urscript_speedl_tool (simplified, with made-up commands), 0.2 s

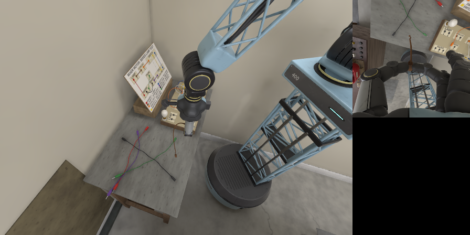R 79 536 383, 2 100 9, 6 -9 99, 6, tips 0 -18 157, 30 95 176, 0 11 160, -30 95 177. Base. Camera 1732, 5 79 61, 100 -6 0

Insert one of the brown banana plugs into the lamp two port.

speedl(in_tool([-0.059, 0.115, 0.197, -0.01, 0.61, -0.03]), a=5)
rq_move(255)
set_thumb([0.000, 0.000, 0.000])
set_index([0.000, 0.000, 0.000])
set_middle([0.000, 0.000, 0.000])
set_ring([0.000, 0.000, 0.000])
set_base([0.000, 0.000, 0.00])
